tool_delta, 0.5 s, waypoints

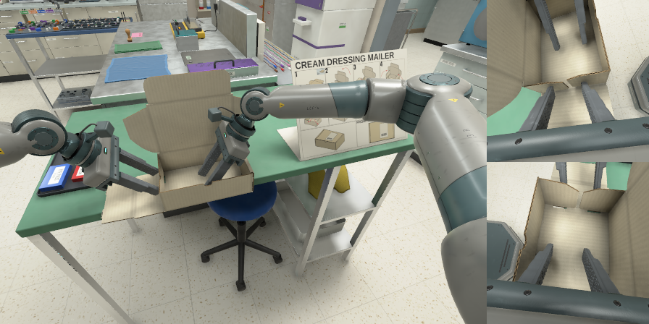R -107 470 471, -54 83 -15, -27 0 96, 59. L -235 444 443, 50 80 33, 31 19 -93, 53. Base. Camera 490, 0 65 76, 100 0 0

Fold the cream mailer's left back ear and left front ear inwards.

R494501508500499500500 L545496533501500500537 B500500500
